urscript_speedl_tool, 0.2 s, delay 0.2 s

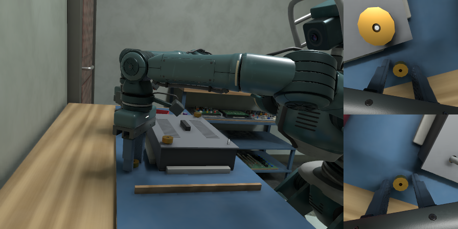R -111 246 772, 0 100 1, 73 0 -68, 38. L -61 246 525, 0 100 0, -33 1 -95, 38. Base. Camera 272, 2 24 97, 100 -10 0

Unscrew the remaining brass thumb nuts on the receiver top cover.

speedl(in_tool([0.006, 0.002, -0.125, -0.01, 0.01, 0.82]), a=5) # right
rq_move(167) # right
speedl(in_tool([0.000, 0.001, -0.086, 0.00, 0.01, 1.25]), a=5) # left
rq_move(166) # left
set_base([0.000, 0.000, 0.00])
